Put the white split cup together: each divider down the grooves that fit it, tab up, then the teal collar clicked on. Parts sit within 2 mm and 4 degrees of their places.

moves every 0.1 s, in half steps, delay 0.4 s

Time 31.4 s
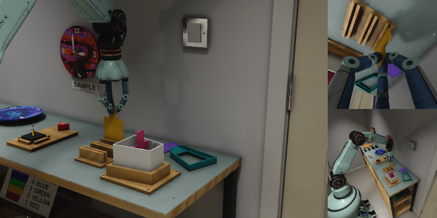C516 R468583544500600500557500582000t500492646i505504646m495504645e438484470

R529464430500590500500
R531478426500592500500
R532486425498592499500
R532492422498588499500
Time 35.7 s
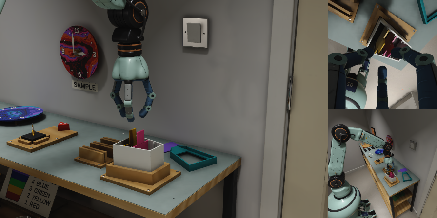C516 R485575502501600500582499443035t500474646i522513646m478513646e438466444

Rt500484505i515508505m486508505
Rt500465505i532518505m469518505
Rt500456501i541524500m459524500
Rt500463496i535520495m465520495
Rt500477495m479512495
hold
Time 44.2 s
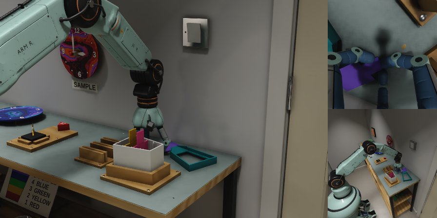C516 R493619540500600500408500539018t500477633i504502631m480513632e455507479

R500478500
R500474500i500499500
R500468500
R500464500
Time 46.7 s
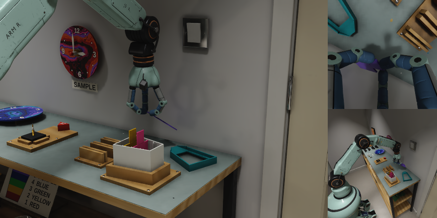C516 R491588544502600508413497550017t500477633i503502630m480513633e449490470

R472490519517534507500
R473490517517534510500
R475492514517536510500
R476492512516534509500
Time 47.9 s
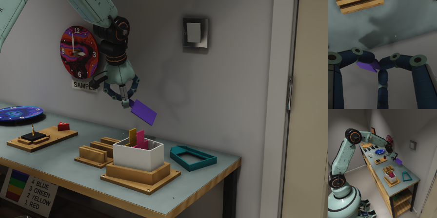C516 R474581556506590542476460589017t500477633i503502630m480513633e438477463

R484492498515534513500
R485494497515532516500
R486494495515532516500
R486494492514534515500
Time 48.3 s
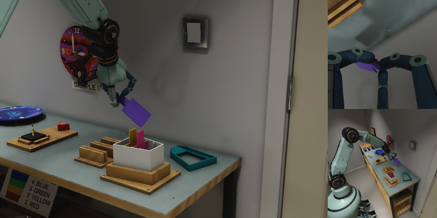C516 R469579557511585551507448585017t500477633i503502630m480513633e435474460

R487494491514534515500
R488494489515532516500
R491494489515532516500
R491496486517532515500
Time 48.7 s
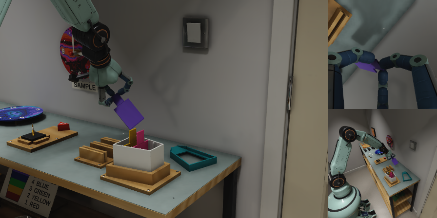C516 R466578557514581557531441575017t500477633i503502630m480513633e433472458

R492496484517532515500
R493496483515532516500
R495496479517532517500
R496498478517532517500
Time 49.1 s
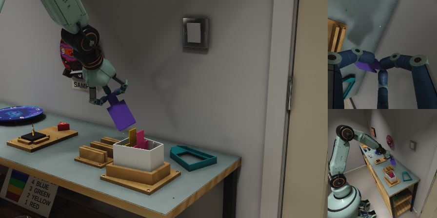C516 R464576555520576562555439557017t500477633i503502630m480513633e430469455

R495498476515532516500
R496498475517532515500
R498498472517532515500
R500500470517532515500
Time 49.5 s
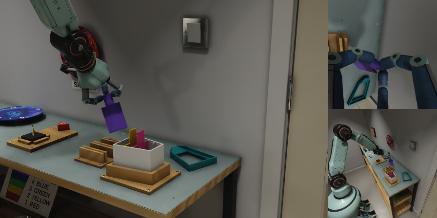C516 R463575551527571565574441533017t500477633i503502630m480513633e428467452

R498504469517532515500
R499508467517530515500
R501510468513526512500
R500514476507518510500
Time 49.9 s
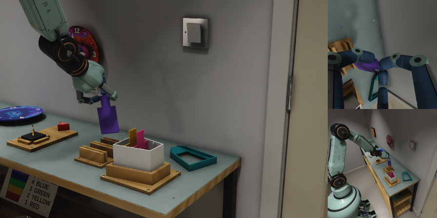C516 R462574545535566566585448507017t500477633i503502630m480513633e426465450

R499516484503512507500
R499512492
hold
hold
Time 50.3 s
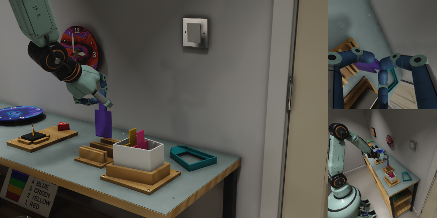C516 R462576538543562565589458481017t500477633i503502630m480513633e425465449

hold
R500502500501500498500
R498504499505500496500
R500506497506500495500
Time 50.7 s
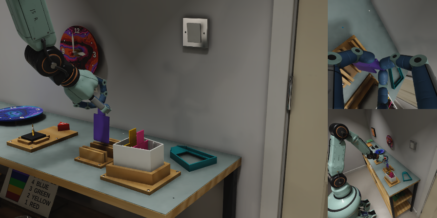C516 R462578536544563564589461476017t500477633i503502630m480513633e425465449

R500504497506500495500
R498504499505500496500
R498504499505500496500
R498506499
R500510500
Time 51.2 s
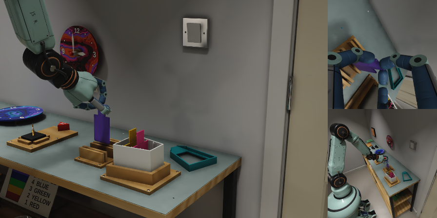C516 R462579536546560566588460475017t500477633i503502630m480513633e425466451

R500512500
R500512500
hold
hold
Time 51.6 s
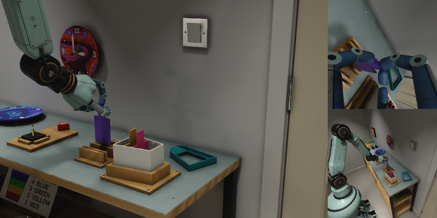C516 R462579535547556568587459473017t500477633i503502630m480513633e425467453

hold
R500510500
R502518501
R500520503
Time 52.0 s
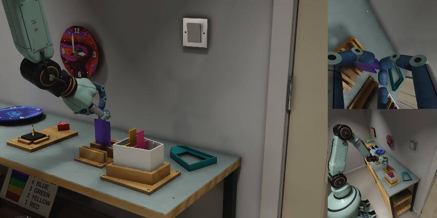C516 R462582535547556568587459473017t500477633i503502630m480513633e425468455

R502518501
R500518500
R500514500
hold
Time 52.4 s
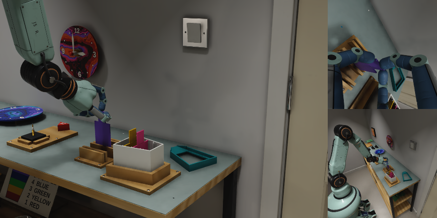C516 R462584536547556568587459473017t500477633i503502630m480513633e426470457

hold
hold
Rt500502499m502497499
Rt500499500m501500500
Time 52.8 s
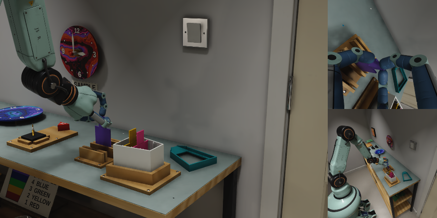C516 R462587536547556568587459473017t500477633i503502630m480513633e426472460

Rt500498500i502501500m498501500
Rt500495500i504502500m496502500
Rt500494500i513507501m494503500
Rt500498500i517510502m497501500
Rm501499500
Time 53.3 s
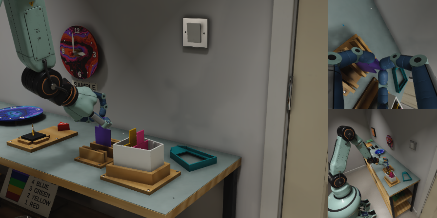C516 R462588536547556568587459473017t500477633i503502630m480513633e427472460

Rt500502500i509505502m502498500
hold
Ri502501501
R500492500
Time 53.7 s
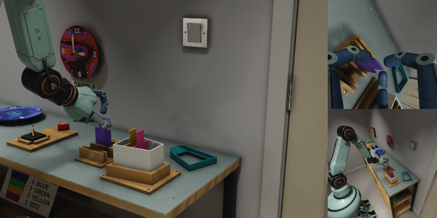C516 R462588536547556568587459473032t500472633i513507631m475515633e427472460

R500476500
R500466500
R500466500
R500476500
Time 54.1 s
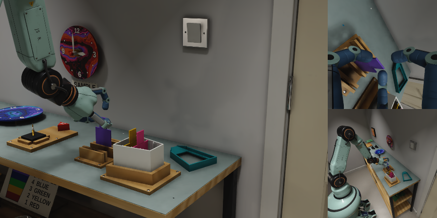C516 R462588536547556568587459473036t500474633i522512632m477513633e427472460

hold
hold
hold
Rt500498502i502502502m498501502
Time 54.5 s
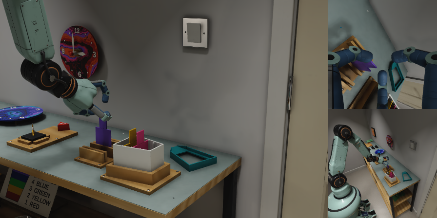C516 R462581536547556568587459473036t500474633i522512633m477513633e425468454

Rt500487510i513508510m488507510
Rt500470515i530518516m471517516
Rt500458512i540523512m461522512
Rt500461504i535520504m465520504
Rt500474499i522512498m478512498
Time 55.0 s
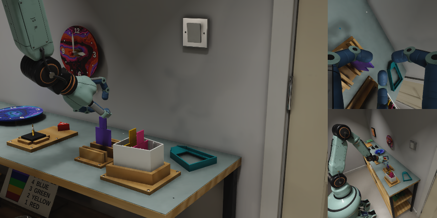C516 R462580536547556568587459474037t500473633i522513633m477514633e425467453

Rt500487498
hold
Rt500498499
R500500500499498502500t500512500i490495500m510495500
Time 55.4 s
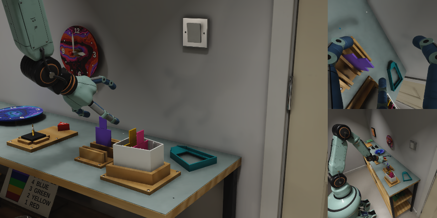C516 R462580536547556568587459474124t500431649i561536649m439535649e425467453

R500498500496496502500i490494500
R500496500494494501500t500511499i491495499m509495499
R501496498493492503500t500506499i492495499m508495499
R503496500489490505500t500505499i491495499m509495499
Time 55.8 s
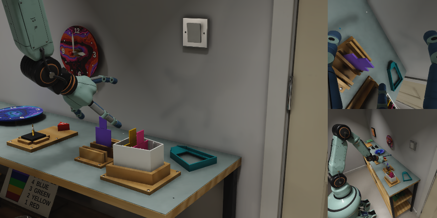C516 R462580536547556568587459474142t500418647i571541647m429541647e425467453

R503494500488488503500t500505500i490494500m510494500
R500494500488488503500t500506500i489494500m510494500
R500494500488488503500t500507500i489494500m511494500
R502494501486486502500t500508500i489494500m510494500
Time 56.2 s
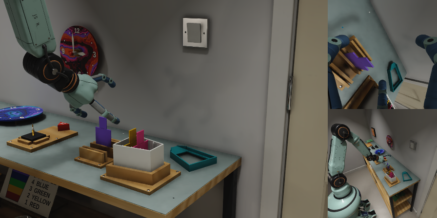C516 R462580536544560567589459479119t500433647i559534647m442534647e426466451

R503494500486486502500t500508500i489494500m510494500
R501496498486486502500t500508500i490494500m510494500
R500496500486486502500t500509500i490494500m510494500
R502496501486486502500t500510500i490494500m510494500
